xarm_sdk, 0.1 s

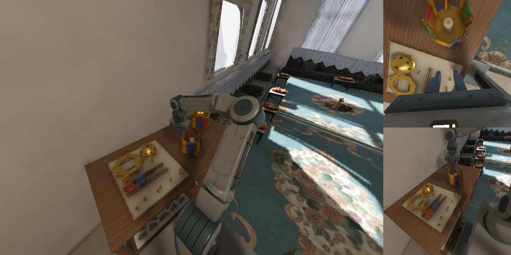R 470 -237 268, 0 -1 -100, -91 -41 0, 30. Base. Camera -13 121 796, 58 -54 -61, -68 -74 1
arm.set_servo_cartesian([470.2, -236.8, 268.2, 179.9, -0.6, -65.7])
arm.set_gripper_position(230)
base.move(0.0, 0.0, 0.0)

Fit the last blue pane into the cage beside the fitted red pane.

arm.set_servo_cartesian([472.9, -180.3, 260.1, 180.1, 0.0, -70.8])
